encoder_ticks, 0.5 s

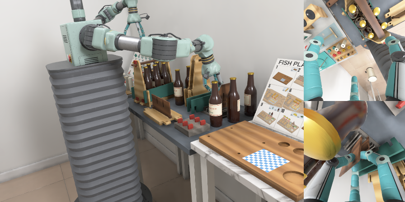R joints 70 63 -77 92 -131 84 88, 553 -424 165, 29 1 -96, -13 99 -3, 14, tips 0 -6 146, 16 11 147, -16 11 147. L joints 113 44 -84 114 -111 129 -62, 406 197 429, 0 0 -100, 0 -100 0, 142, tips 0 82 147, 71 -41 147, -71 -41 147. Torso joints 494. Base. Camera -226 -1399 538, 38 87 -31, 90 -43 -11
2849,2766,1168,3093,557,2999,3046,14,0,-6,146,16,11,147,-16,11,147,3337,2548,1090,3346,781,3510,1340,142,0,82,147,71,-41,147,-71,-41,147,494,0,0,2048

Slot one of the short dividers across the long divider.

2983,2778,1114,3133,585,3148,2736,0,0,2,142,14,2,145,-13,2,144,3337,2548,1090,3346,780,3510,1340,142,0,82,147,71,-41,147,-71,-41,147,494,0,0,2048
